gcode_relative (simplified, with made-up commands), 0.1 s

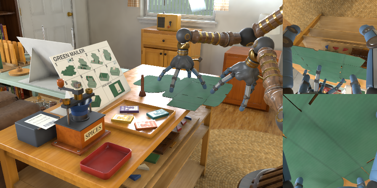R 691 -44 11, 0 0 -100, -1 100 0, 195, tips 0 -137 159, 139 -1 161, 0 139 161, -138 0 162. L 392 26 55, 41 -24 -88, -61 65 -45, 195, tips 0 110 179, 110 0 179, 0 -110 179, -110 0 179. Base. Camera 165 1340 537, 46 -81 -37, -87 -50 0

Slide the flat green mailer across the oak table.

T1 G91 G1 X14.7 Y-0.4 Z3.9
T1 M100 (middle) -0.2 -0.9 -0.3
